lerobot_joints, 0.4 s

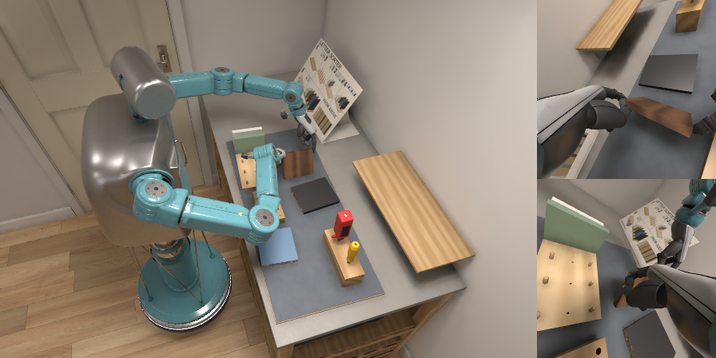R joints 75 22 -84 100 48 -60 38, 482 29 101, 0 1 -100, 70 71 1, 0, tips 33 78 94, 29 109 122, 5 40 64. L joints 82 21 -75 57 78 -69 7, 611 128 120, -30 2 -95, -83 49 27, 0, tips 33 -78 95, 29 -111 121, 5 -40 64. Torso joints 323. Base. Camera 207 -889 1219, 16 61 -78, 97 -26 0
{"right_j1.pos": 75.1, "right_j2.pos": 21.6, "right_j3.pos": -84.3, "right_j4.pos": 100.4, "right_j5.pos": 48.3, "right_j6.pos": -59.8, "right_j7.pos": 38.1, "right_grip.pos": 0, "right_thumb_x.pos": 32.9, "right_thumb_y.pos": 77.8, "right_thumb_z.pos": 94.2, "right_index_x.pos": 29.4, "right_index_y.pos": 109.3, "right_index_z.pos": 121.6, "right_middle_x.pos": 5.4, "right_middle_y.pos": 40.0, "right_middle_z.pos": 64.1, "left_j1.pos": 82.0, "left_j2.pos": 20.9, "left_j3.pos": -74.9, "left_j4.pos": 57.2, "left_j5.pos": 78.5, "left_j6.pos": -69.1, "left_j7.pos": 6.6, "left_grip.pos": 0, "left_thumb_x.pos": 33.2, "left_thumb_y.pos": -77.9, "left_thumb_z.pos": 95.0, "left_index_x.pos": 28.6, "left_index_y.pos": -111.3, "left_index_z.pos": 121.0, "left_middle_x.pos": 5.4, "left_middle_y.pos": -40.0, "left_middle_z.pos": 63.9, "t1.pos": 323.4, "forward.pos": 0.0, "left.pos": 0.0, "turn_left.pos": 0.0}

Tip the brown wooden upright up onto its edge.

{"right_j1.pos": 72.4, "right_j2.pos": 30.9, "right_j3.pos": -82.0, "right_j4.pos": 105.3, "right_j5.pos": 49.9, "right_j6.pos": -53.3, "right_j7.pos": 35.5, "right_grip.pos": 0, "right_thumb_x.pos": 32.5, "right_thumb_y.pos": 77.7, "right_thumb_z.pos": 94.8, "right_index_x.pos": 26.8, "right_index_y.pos": 113.6, "right_index_z.pos": 119.8, "right_middle_x.pos": 5.4, "right_middle_y.pos": 40.0, "right_middle_z.pos": 64.0, "left_j1.pos": 84.8, "left_j2.pos": 13.5, "left_j3.pos": -77.3, "left_j4.pos": 54.1, "left_j5.pos": 74.5, "left_j6.pos": -72.4, "left_j7.pos": 11.2, "left_grip.pos": 0, "left_thumb_x.pos": 33.1, "left_thumb_y.pos": -77.9, "left_thumb_z.pos": 94.9, "left_index_x.pos": 30.6, "left_index_y.pos": -103.3, "left_index_z.pos": 123.0, "left_middle_x.pos": 5.4, "left_middle_y.pos": -40.0, "left_middle_z.pos": 63.8, "t1.pos": 323.4, "forward.pos": 0.0, "left.pos": 0.1, "turn_left.pos": 0.0}
